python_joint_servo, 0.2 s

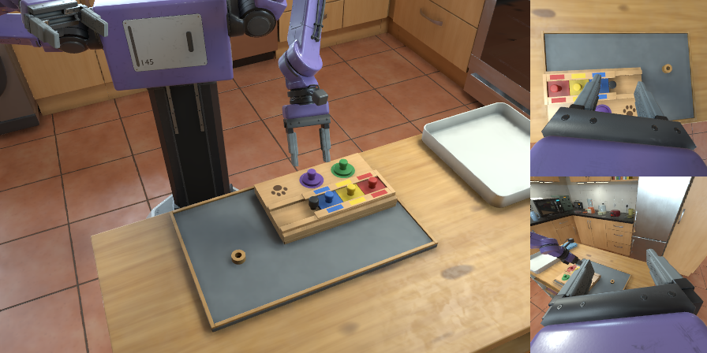R joints 145 80 76 138 -81 -41 -143, 434 -123 480, 74 66 -15, 67 -72 18, 94. L joints 166 27 0 123 100 23 48, 532 312 187, 56 2 -83, 5 -100 1, 60. Torso joints 688. Camera 1353 145 901, -74 6 -67, 12 99 -4
right.servo_j([2.531, 1.397, 1.334, 2.405, -1.415, -0.713, -2.495])
right.gripper.move(0.094)
left.servo_j([2.897, 0.479, 0.003, 2.140, 1.747, 0.407, 0.845])
left.gripper.move(0.060)
torso.move(0.688)

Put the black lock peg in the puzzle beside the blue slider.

right.servo_j([2.532, 1.389, 1.335, 2.407, -1.425, -0.715, -2.480])
left.servo_j([2.978, 0.698, 0.073, 2.173, 1.591, 0.622, 0.725])
